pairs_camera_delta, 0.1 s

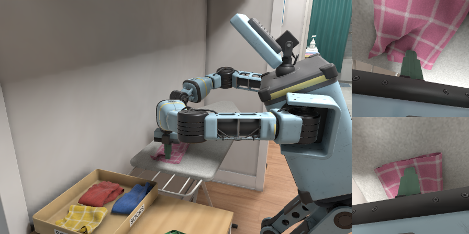R 18 106 1436, 1 95 32, 97 7 -25, 0. L -34 171 1244, 0 94 33, 97 8 -21, 0. Base. Camera 1466, -1 -95 -33

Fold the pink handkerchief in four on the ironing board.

R: position x=+0 y=+2 z=+1 | L: position x=+0 y=+2 z=+1 | base forward=+0 left=+0 turn_left=+0.0
